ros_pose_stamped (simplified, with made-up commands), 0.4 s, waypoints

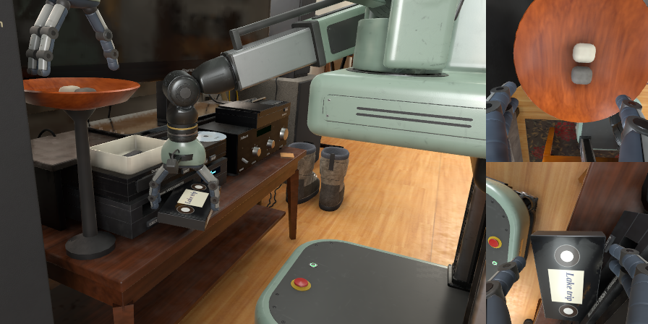R 436 200 77, 4 -10 -99, 93 37 0, 112, tips 0 -65 145, 12 63 147, -12 65 146. L 526 368 365, 0 0 -100, 0 -100 0, 126, tips 0 75 145, 12 -74 147, -12 -74 147. Camera -11 830 417, 42 -85 -30, -89 -46 4
right_pose: {position: {x: 0.4360, y: 0.1996, z: 0.0772}, orientation: {x: 0.560, y: 0.827, z: -0.032, w: 0.044}}
right_gripper: {position: 0.1115}
right_thumb: {thumb_x: 0.0000, thumb_y: -0.0645, thumb_z: 0.1455}
right_index: {index_x: 0.0115, index_y: 0.0632, index_z: 0.1470}
right_middle: {middle_x: -0.0115, middle_y: 0.0650, middle_z: 0.1459}
left_pose: {position: {x: 0.5265, y: 0.3680, z: 0.3653}, orientation: {x: 1.000, y: 0.000, z: -0.001, w: 0.000}}
left_gripper: {position: 0.1261}
left_thumb: {thumb_x: 0.0000, thumb_y: 0.0751, thumb_z: 0.1454}
left_index: {index_x: 0.0115, index_y: -0.0741, index_z: 0.1465}
left_middle: {middle_x: -0.0115, middle_y: -0.0741, middle_z: 0.1465}

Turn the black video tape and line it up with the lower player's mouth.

right_pose: {position: {x: 0.4094, y: 0.1747, z: 0.0822}, orientation: {x: 0.336, y: 0.941, z: -0.019, w: 0.031}}
right_gripper: {position: 0.1119}
right_thumb: {thumb_x: 0.0000, thumb_y: -0.0650, thumb_z: 0.1456}
right_middle: {middle_x: -0.0115, middle_y: 0.0640, middle_z: 0.1461}
left_pose: {position: {x: 0.5261, y: 0.3677, z: 0.3658}, orientation: {x: 1.000, y: 0.000, z: 0.000, w: 0.000}}
